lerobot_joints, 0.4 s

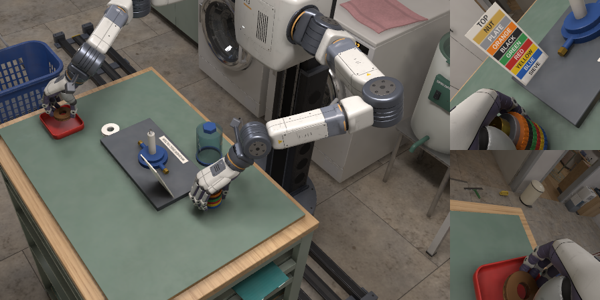R joints 91 9 -95 50 -123 85 -91, 747 -129 978, 0 0 -100, 70 -71 0, 47, tips 15 17 124, 21 78 125, 4 79 126, -12 72 122, -28 74 109. L joints 110 74 -122 103 85 -40 12, 558 370 947, 0 0 -100, -94 34 0, 46, tips 15 -15 124, 21 -76 126, 4 -77 125, -13 -71 122, -28 -73 109. Torso joints 689. Base. Camera 1100 1122 2024, -44 -57 -70, -81 59 3
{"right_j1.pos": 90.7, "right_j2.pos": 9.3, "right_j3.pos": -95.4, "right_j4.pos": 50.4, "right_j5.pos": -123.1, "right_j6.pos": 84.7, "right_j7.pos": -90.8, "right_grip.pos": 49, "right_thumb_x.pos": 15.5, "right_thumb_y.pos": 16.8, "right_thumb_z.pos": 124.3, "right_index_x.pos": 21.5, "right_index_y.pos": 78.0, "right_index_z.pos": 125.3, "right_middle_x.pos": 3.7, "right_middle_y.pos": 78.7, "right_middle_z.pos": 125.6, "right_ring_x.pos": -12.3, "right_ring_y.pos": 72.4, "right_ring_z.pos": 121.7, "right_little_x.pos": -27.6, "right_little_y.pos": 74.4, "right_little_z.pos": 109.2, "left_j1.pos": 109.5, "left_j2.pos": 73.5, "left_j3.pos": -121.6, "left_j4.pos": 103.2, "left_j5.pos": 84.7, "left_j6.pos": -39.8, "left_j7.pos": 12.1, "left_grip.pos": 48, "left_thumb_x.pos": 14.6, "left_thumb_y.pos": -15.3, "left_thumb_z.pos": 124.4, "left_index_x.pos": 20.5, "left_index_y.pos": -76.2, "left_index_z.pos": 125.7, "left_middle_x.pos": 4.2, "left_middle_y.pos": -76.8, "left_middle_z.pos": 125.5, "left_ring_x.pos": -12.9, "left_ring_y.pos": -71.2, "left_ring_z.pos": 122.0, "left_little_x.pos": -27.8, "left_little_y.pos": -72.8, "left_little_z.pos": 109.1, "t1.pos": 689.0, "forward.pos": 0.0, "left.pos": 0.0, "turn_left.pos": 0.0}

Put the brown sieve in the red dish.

{"right_j1.pos": 87.9, "right_j2.pos": 9.1, "right_j3.pos": -96.7, "right_j4.pos": 50.0, "right_j5.pos": -124.4, "right_j6.pos": 82.1, "right_j7.pos": -89.0, "right_grip.pos": 33, "right_thumb_x.pos": 16.0, "right_thumb_y.pos": 29.6, "right_thumb_z.pos": 122.3, "right_index_x.pos": 21.2, "right_index_y.pos": 71.4, "right_index_z.pos": 124.7, "right_middle_x.pos": 3.9, "right_middle_y.pos": 74.1, "right_middle_z.pos": 124.8, "right_ring_x.pos": -12.4, "right_ring_y.pos": 72.4, "right_ring_z.pos": 121.7, "right_little_x.pos": -27.5, "right_little_y.pos": 74.5, "right_little_z.pos": 109.2, "left_j1.pos": 109.6, "left_j2.pos": 73.6, "left_j3.pos": -121.6, "left_j4.pos": 103.3, "left_j5.pos": 84.6, "left_j6.pos": -39.9, "left_j7.pos": 12.2, "left_grip.pos": 33, "left_thumb_x.pos": 15.9, "left_thumb_y.pos": -31.4, "left_thumb_z.pos": 121.4, "left_index_x.pos": 19.8, "left_index_y.pos": -65.7, "left_index_z.pos": 124.2, "left_middle_x.pos": 4.0, "left_middle_y.pos": -71.2, "left_middle_z.pos": 123.8, "left_ring_x.pos": -12.9, "left_ring_y.pos": -71.2, "left_ring_z.pos": 122.1, "left_little_x.pos": -27.7, "left_little_y.pos": -73.1, "left_little_z.pos": 109.1, "t1.pos": 689.1, "forward.pos": 0.0, "left.pos": 0.1, "turn_left.pos": 0.0}
